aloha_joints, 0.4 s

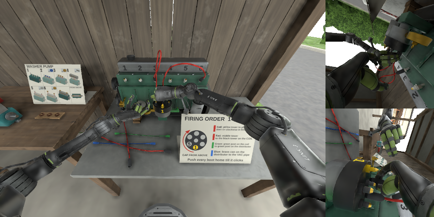R joints 79 24 -83 70 -50 29 62, 649 38 294, 75 42 -51, -41 90 14, 13, tips 14 31 124, 24 57 125, 10 60 125, -10 43 56, -22 42 51. L joints 39 49 -53 97 8 28 -64, 568 121 331, 81 -33 48, 28 94 19, 69, tips 15 -5 124, 24 -88 126, 6 -89 125, -10 -40 66, -21 -39 60. Torso joints 399. Base. Head 0 41. Camera 108 1 676, 75 0 -66, 0 -100 0
[0.673, 0.857, -0.925, 1.689, 0.137, 0.496, -1.115, 0.72, 0.015, -0.005, 0.124, 0.024, -0.088, 0.126, 0.006, -0.089, 0.125, -0.010, -0.040, 0.066, -0.021, -0.039, 0.060, 1.380, 0.425, -1.448, 1.225, -0.871, 0.503, 1.080, 0.13, 0.014, 0.031, 0.124, 0.024, 0.057, 0.125, 0.010, 0.060, 0.125, -0.010, 0.043, 0.056, -0.022, 0.042, 0.051, 0.399, 0.000, 0.000, 0.000, 0.000, 0.720]

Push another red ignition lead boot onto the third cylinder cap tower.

[0.673, 0.857, -0.925, 1.689, 0.137, 0.496, -1.115, 0.72, 0.014, -0.004, 0.124, 0.024, -0.088, 0.126, 0.006, -0.089, 0.125, -0.010, -0.040, 0.066, -0.022, -0.039, 0.060, 1.382, 0.434, -1.451, 1.241, -0.873, 0.495, 1.087, 0.18, 0.013, 0.027, 0.124, 0.023, 0.060, 0.125, 0.010, 0.063, 0.125, -0.010, 0.044, 0.056, -0.022, 0.042, 0.051, 0.399, 0.000, 0.000, 0.000, 0.000, 0.721]
